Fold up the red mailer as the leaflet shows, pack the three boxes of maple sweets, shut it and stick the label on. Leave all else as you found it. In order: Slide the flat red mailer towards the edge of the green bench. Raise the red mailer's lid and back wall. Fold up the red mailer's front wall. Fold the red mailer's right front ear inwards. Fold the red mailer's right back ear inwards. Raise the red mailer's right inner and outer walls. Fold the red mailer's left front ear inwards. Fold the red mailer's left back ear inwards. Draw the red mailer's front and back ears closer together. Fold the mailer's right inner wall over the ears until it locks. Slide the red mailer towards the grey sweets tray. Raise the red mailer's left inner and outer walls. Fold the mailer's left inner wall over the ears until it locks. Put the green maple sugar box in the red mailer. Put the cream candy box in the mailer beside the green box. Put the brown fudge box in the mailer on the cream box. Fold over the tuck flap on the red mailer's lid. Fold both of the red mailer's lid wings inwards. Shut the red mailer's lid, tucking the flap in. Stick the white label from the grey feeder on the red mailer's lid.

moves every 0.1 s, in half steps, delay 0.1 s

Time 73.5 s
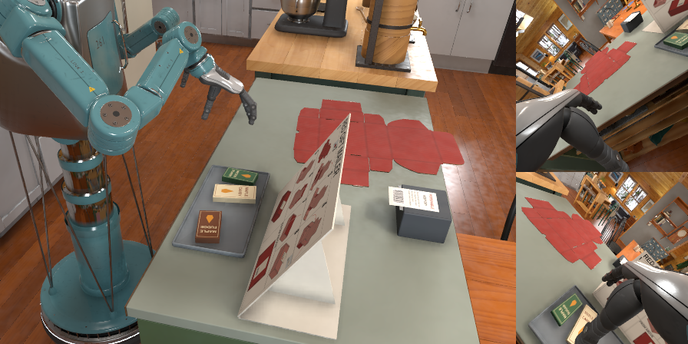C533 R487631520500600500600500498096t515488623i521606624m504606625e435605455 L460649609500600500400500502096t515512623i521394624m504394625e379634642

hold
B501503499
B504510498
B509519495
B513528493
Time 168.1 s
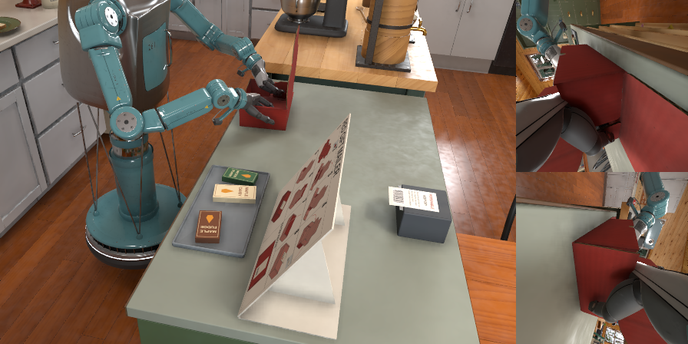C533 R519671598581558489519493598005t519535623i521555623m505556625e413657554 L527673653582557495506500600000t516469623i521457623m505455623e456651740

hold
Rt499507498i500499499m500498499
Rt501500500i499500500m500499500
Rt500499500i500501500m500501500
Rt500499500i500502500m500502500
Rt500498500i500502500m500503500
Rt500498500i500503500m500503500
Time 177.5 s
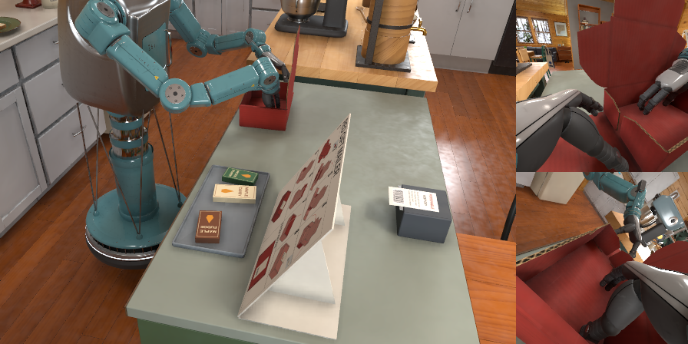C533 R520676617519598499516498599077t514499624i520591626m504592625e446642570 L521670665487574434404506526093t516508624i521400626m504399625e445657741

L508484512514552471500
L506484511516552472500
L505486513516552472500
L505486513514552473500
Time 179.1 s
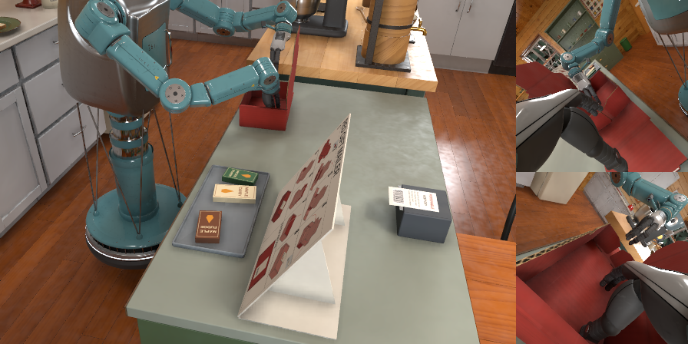C533 R520676617519598499516498599077t514499624i520591626m504592625e446642570 L523659678498599486516514598093t515508624i521400626m504399625e472635739

R499510493
R496496490
R493490482
R489490476
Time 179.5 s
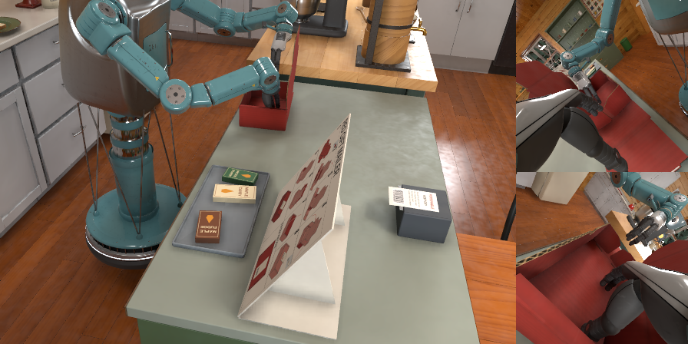C533 R520676616518598499516498599075t514502624i521592626m504592625e446642569 L523659677498599486516514598093t515508624i521400626m504399625e472635739

R491496481t501500500i500500499
hold
R501500498
hold
hold
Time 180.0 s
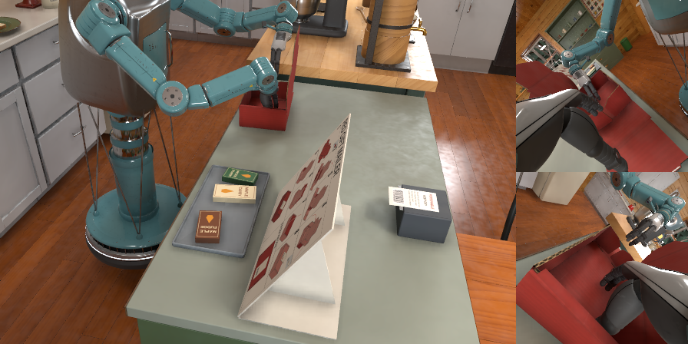C533 R518675613518598499516498599074t515502624i521591625m504592625e444642566 L523659677498599486515514598093t515508624i521400626m504399625e472635739

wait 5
B500499500
B500497500
B500495500
B500493500
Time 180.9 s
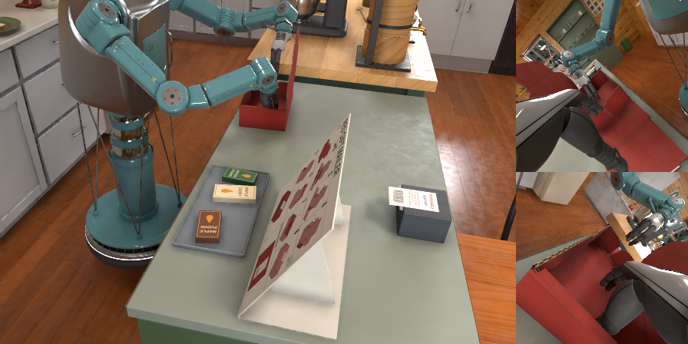C533 R518675612518598499516498599074t515502624i521591625m504592625e444642566 L523659677498599486515515598093t515508624i521400626m504399625e472635739

Rt500499500 B500492500
B500492500
B500491500
B500490500
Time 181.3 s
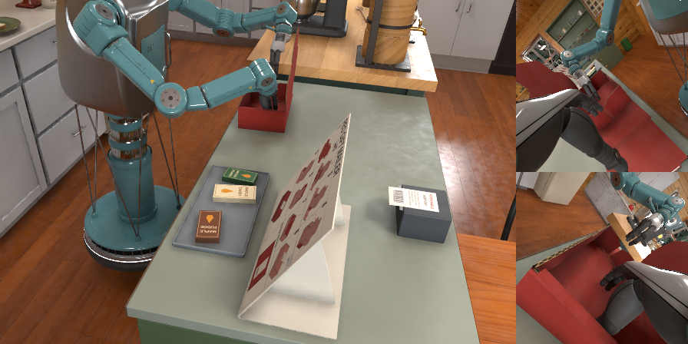C533 R518675609518598499516498599074t515502624i521591625m504592625e443642563 L522659674498599486515514598093t515508624i521400626m504399625e471635735

R499500497 B500490500
B500490500
B500491500
B500491500
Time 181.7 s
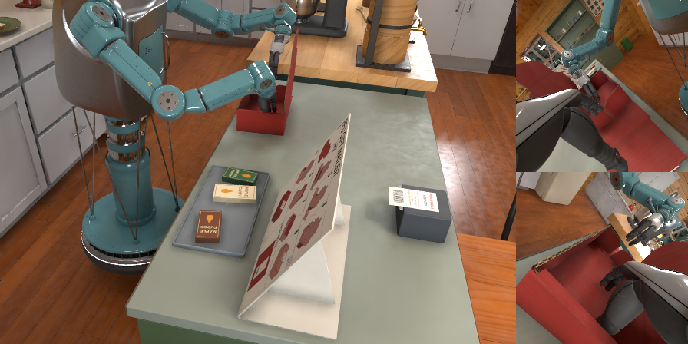C533 R517675605518598499516498599075t515502624i521591625m504592625e442642558 L521659669498599486515514598093t515508624i521400626m504399625e470635731

B500492500
B500493500
B500494500
B500495500
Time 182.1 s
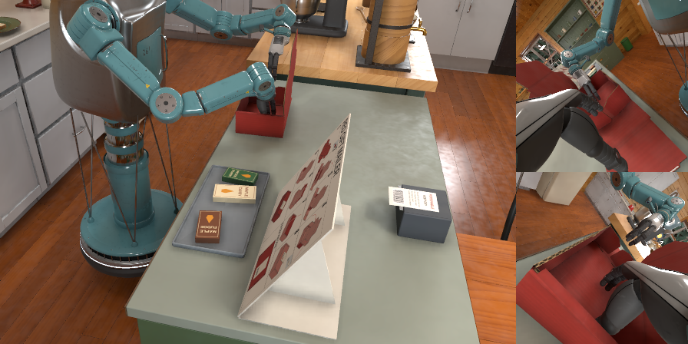C533 R516675601518598499516498599075t515502624i521591625m504592625e442642555 L521659666498599486515514598093t515508624i521400626m504399625e469635727

hold
B500499500
hold
B500498500
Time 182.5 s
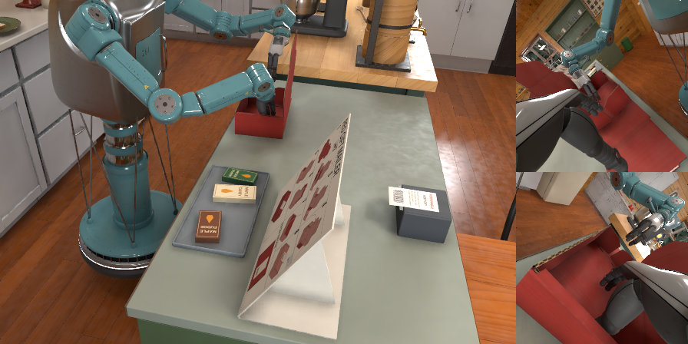C533 R516675600518598499516498599075t515502624i521591625m504592625e441642553 L520659664498599486515514598093t515508624i521400626m504399625e469635726

B500496500
B500495500
B500494500
B500492500
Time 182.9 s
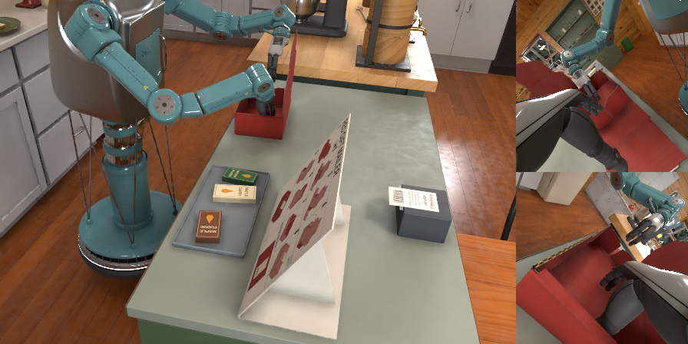C533 R515675598518598499516498599075t515502624i521591625m504592625e441642552 L520659663498599486515514598093t515508624i521400626m504399625e469635725

B500491500
B500491500
B500490500
B500490500
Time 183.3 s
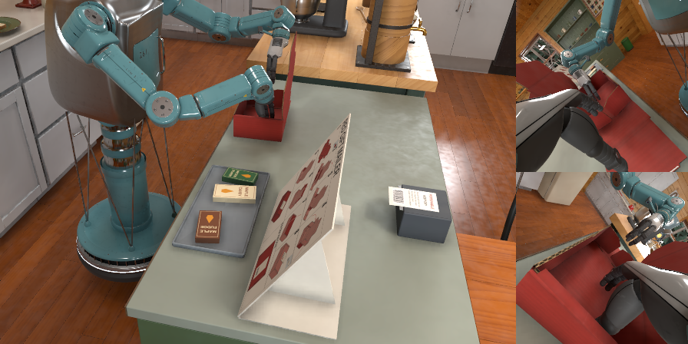C533 R514675595518598499516498599075t515502624i521591625m504592625e440642548 L519659659498599486515514598093t515508624i521400626m504399625e468635721

B500490500
B500491500
B500491500
B500492500
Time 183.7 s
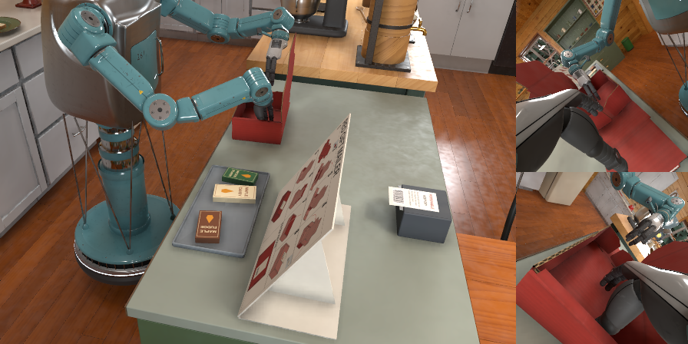C533 R514675590518598499516498599075t515502624i521591625m504592625e439642544 L518659655498599486515514598093t515508624i521400626m504399625e467635717

B500493500
B500494500
B500496500
B500498500
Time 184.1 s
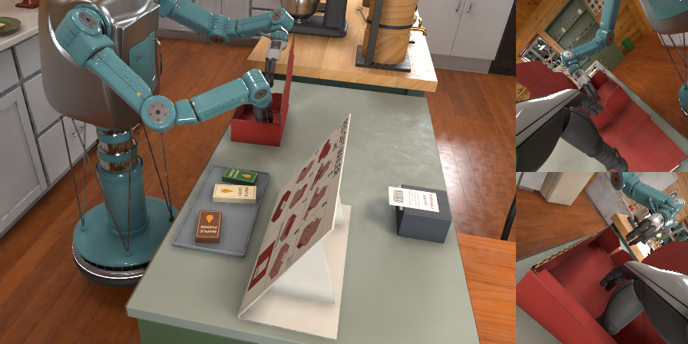C533 R513675587518598499516498599075t515502624i521591625m504592625e439642541 L518659652498599486515514598093t515508624i521400626m504399625e466635714

hold
B500499500
B500496500
B500494500
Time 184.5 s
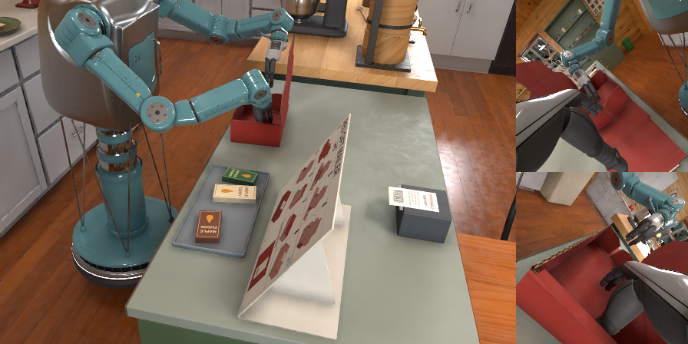C533 R513675586518598499516498599075t515502624i521591625m504592625e439642540 L517659651498599486515515598093t515508624i521400626m504399625e466635713

B500492500
B500491499
B500491500
B500491500
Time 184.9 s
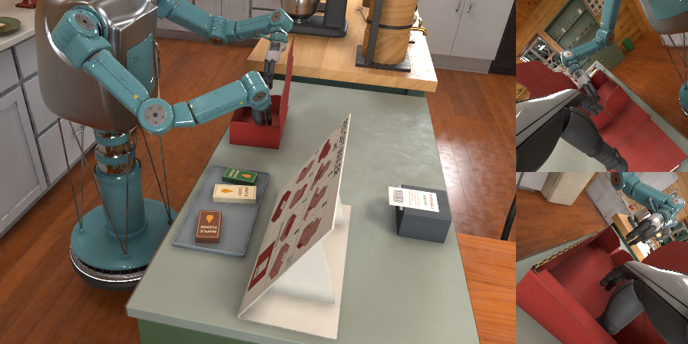C533 R512675583518598499516498599075t515502624i521591625m504592625e438642537 L517659647498599486516514598093t515508624i521400626m504399625e466635710

B500492500
B500494500
B500496500
hold
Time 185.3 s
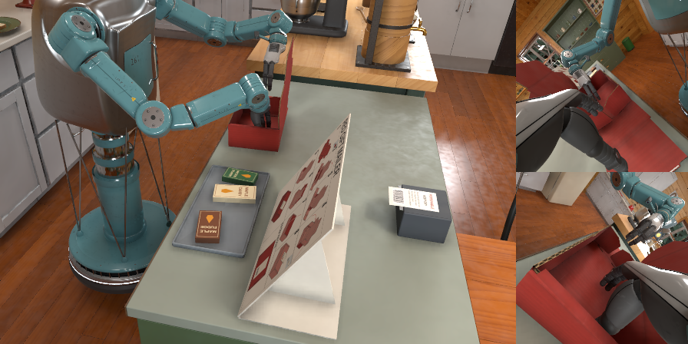C533 R511675580518598499516498599075t515502624i521591625m504592625e437642533 L516659644498599486516514598093t515508624i521400626m504399625e465635706

hold
hold
R508506512
R515512522500498500500
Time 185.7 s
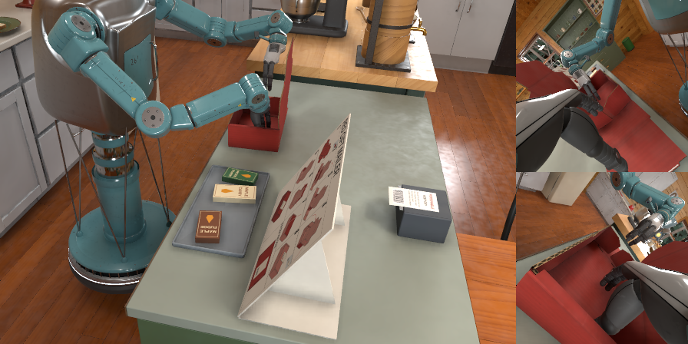C533 R511675580518598499516498599075t515502624i521591625m504592625e437642533 L516659644498599486516514598093t515508624i521400626m504399625e465635706

R512520518
R505526509
R500526500t499502500
Rt499504501i501501501
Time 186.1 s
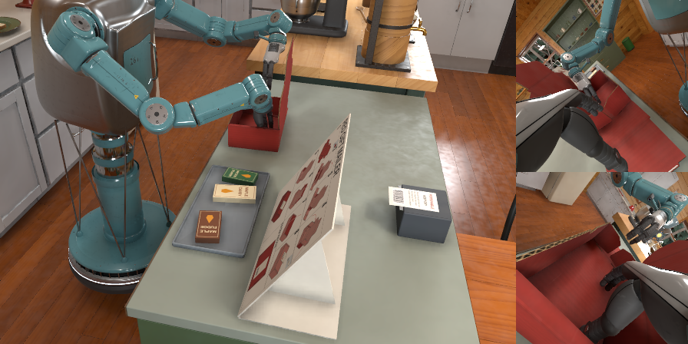C533 R513676583519598499515498599078t515498624i520591625m504592625e439641536 L516659644498599486516514598093t515508624i521400626m504399625e465635706

Rt499505501i501502501
hold
Rt499506500
Lm500501500
Rt499507501i501503500 Lt500501500i498498500m500514499
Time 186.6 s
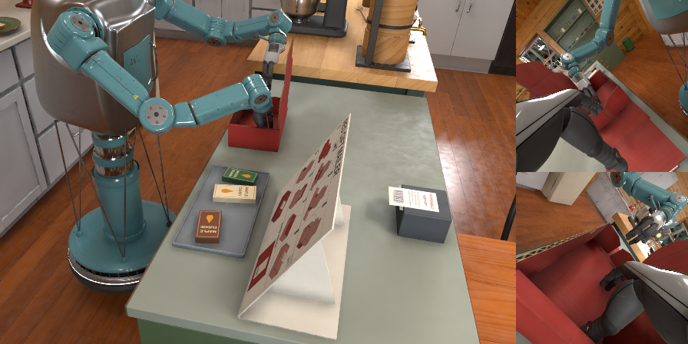C533 R513676583518598499515498599077t516499624i521591626m504592625e439641536 L516659644498599486516514598093t515508624i521400626m504399625e465635706

Rt499507501 Lt500503499i496496499m501542484
Rt499507501 Lt500504499i495496498m502553461
Rt499508501 Li496497499m502538454
Lm502516465
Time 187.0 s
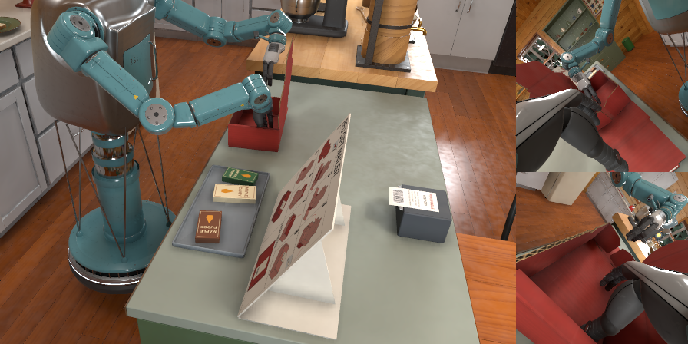C533 R513676583518598499515498599077t516499624i521591626m504592625e439641536 L516659644498599486516514598077t515510624i518396625m505441609e465635706

hold
Rt498509501 Lt500501500m500501495
Ri501503499
L504504502t500495501i500510501
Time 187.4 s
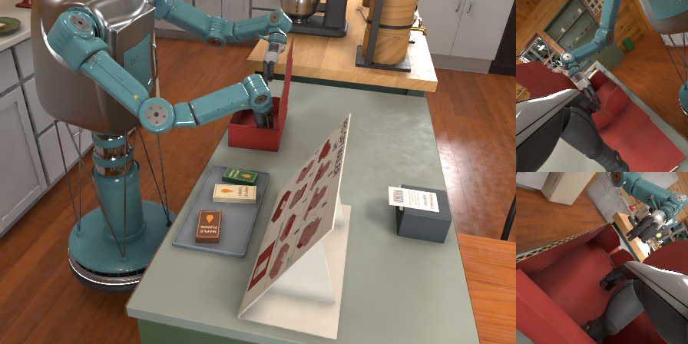C533 R513676582518598499515498599077t516500624i521592626m504592625e439641536 L516659644498599486516514598071t515512623i516395624m506456575e465635706

Rt498509500 L504508506t500489502i500516501
Rt498510500 L504512510t500487501i500516496
Ri502502500 L504514515t500488501i500513489
L504516517t500493500i500512483
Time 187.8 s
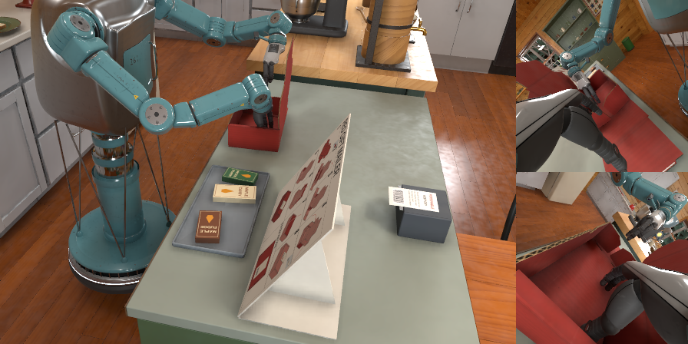C533 R513676582518598498516499599077t515500624i521593625m504592625e439641536 L516661646498599486516514598053t515502625i516413623m506456575e464636707

Rt498510501 L506518518i500509487
L507520520t500500497i500503493
Rt499509501i501502501 L506522522t500496494i500501499
L504524521502498501500t501490487
